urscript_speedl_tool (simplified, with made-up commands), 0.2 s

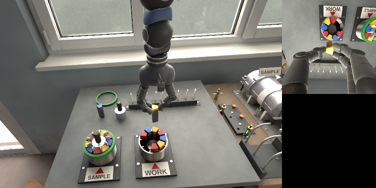R 37 413 433, 0 100 0, -100 0 -3, 16, tips 0 -19 176, 15 20 178, -15 19 178. Base. Camera 593, -2 63 77, 100 4 0

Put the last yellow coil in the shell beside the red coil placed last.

speedl(in_tool([0.185, 0.150, -0.001, 0.04, -0.02, -0.55]), a=5)
rq_move(253)
set_thumb([0.000, 0.000, 0.000])
set_index([0.000, 0.000, 0.000])
set_middle([0.000, 0.000, 0.000])
set_base([0.000, 0.000, 0.00])
